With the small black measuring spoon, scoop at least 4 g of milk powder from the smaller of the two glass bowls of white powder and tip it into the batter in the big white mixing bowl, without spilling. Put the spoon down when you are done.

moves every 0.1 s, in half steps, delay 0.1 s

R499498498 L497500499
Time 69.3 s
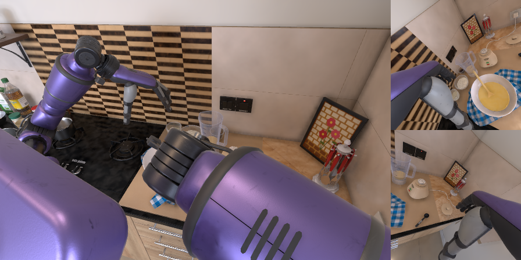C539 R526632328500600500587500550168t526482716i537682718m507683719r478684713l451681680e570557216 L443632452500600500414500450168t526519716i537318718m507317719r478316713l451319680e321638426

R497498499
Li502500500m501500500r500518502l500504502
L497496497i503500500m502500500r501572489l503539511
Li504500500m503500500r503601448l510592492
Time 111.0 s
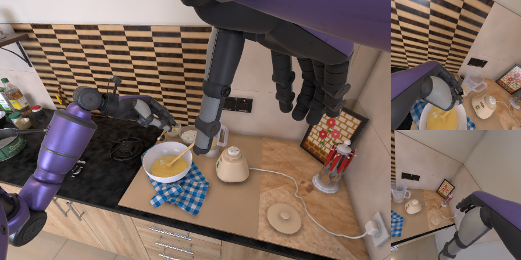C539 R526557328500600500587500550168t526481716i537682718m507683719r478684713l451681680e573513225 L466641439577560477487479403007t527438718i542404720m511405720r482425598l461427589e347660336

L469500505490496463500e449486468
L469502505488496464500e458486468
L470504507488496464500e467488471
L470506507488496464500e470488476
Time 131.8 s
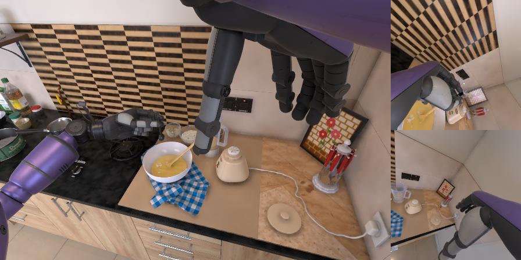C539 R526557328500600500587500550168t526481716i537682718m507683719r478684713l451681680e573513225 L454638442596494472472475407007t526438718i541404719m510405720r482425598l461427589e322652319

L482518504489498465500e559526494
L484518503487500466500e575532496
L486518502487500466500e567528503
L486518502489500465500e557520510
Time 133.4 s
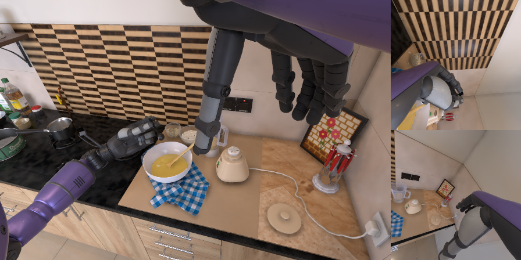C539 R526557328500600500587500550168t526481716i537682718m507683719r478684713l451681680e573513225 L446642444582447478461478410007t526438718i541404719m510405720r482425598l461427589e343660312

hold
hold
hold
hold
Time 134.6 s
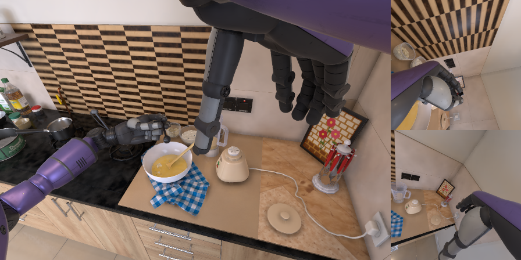C539 R526557328500600500587500550168t526481716i537682718m507683719r478684713l451681680e573513225 L461637437579467448440476424007t526438718i541404719m510405720r482425598l461427589e328653338

L547478473517528519500
L546480471517528519500
L545482467517526519500
L546482467519526518500
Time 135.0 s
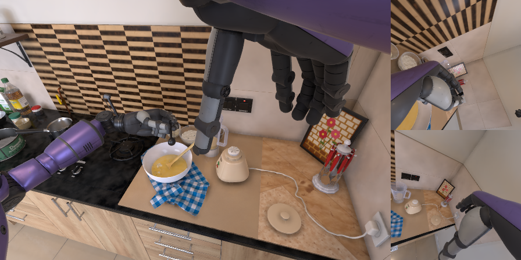C539 R526557328500600500587500550168t526481716i537682718m507683719r478684713l451681680e573513225 L471635430569484429428475436007t526438718i541405719m511405720r482425598l461427589e325646358

L545482463522528515500e529458610
L545484463522528515500
L542486462522526515500
L540486461523526512500
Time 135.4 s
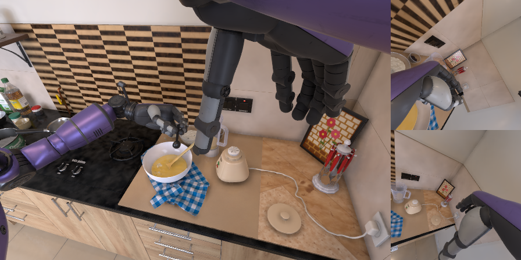C539 R526557328500600500587500550168t526481716i537682718m507683719r478684713l451681680e573513225 L480633421552501415418475449007t526438718i541405719m511405720r482425598l461427589e328637378

L539486459524526509500
L538488457524526509500
L537490455524526509500
L535492456525524507500
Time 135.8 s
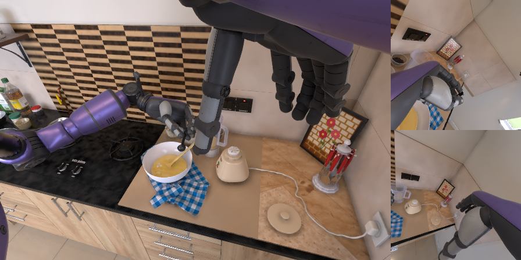C539 R526557328500600500587500549168t526481716i537682718m507683719r478684713l451681680e573513225 L489632411529520406409475467007t526438718i541405719m511405720r482425598l461427589e340628397

L533492455526524504500
L532492453525524502500
L529492452525524502500
L527494451524524500500
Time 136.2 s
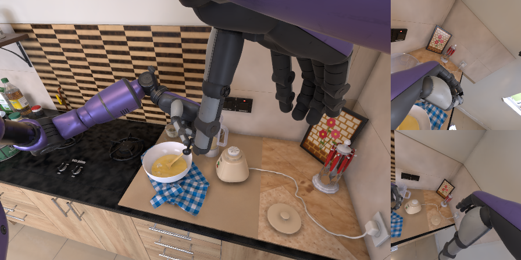C539 R526557328500600500587500549168t526481716i537682718m507683719r478684713l451681680e572513225 L494632403510535407405476481007t526438718i541405719m511405720r482425598l461427589e349624405

L525496452525526498500
L525498452524526496500
L523498453524524496500
L520500452524524494500
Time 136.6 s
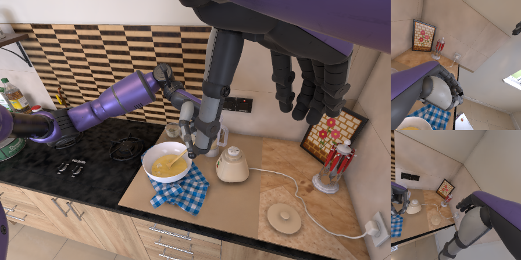C539 R526557328500600500587500549168t526481716i537682718m507683719r478684713l451681680e572513225 L500633392488552415403477500007t526438718i541405719m511405720r482425598l461427589e365620413

L518502453523526492500
L517506453522526490500
L516510456522526490500
L514514457521526489500
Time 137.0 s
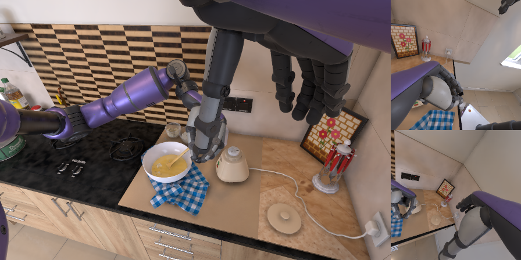C539 R526557328500600500587500549168t526481716i537682718m507683719r478684713l451681680e572513225 L502635384475564428403480515007t526438718i541405719m511405720r482425598l461427589e375618415

L512516458521526489500
L510520458520526487500
L508524459518526486500t503472491i497513495
L508526464518526486500
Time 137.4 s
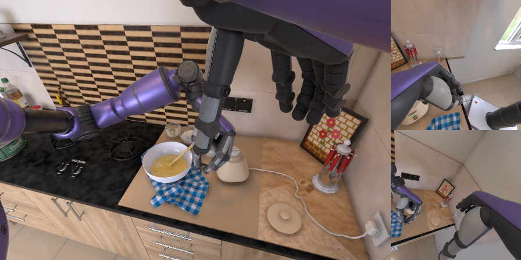C539 R526557328500600500587500550168t526481716i537682718m507683719r478684713l451681680e572513225 L505641377466577446407483533007t526438718i541405719m511405720r482425598l461427589e385618415

L507530466517526484500
L506534464516526482500
L505540467514526483500
L504542470514526483500
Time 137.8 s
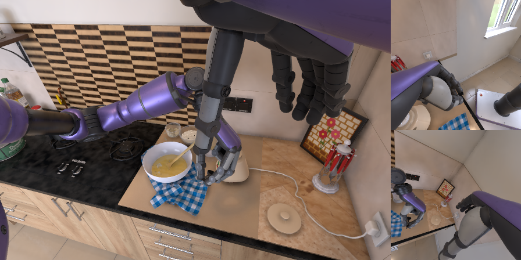C539 R526557328500600500587500550168t526482716i537682718m507683719r478684713l451681680e572513225 L507649370466587464414487550007t526438718i541405719m511405720r482425598l461427589e391620413

L505546472513526481500
L504552474512528482500
L503556477511528480500
L503558477510526478500
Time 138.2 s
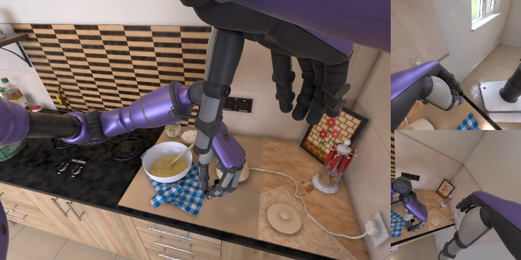C539 R526557328500600500587500550168t526481716i537682718m507683719r478684713l451681680e572513225 L509660365471594481426490566007t526438718i541405719m511405720r482425598l461427589e393623411

L504558479508526479500
L505558481508526479500
L506560484508526479500
L508562483506526478500
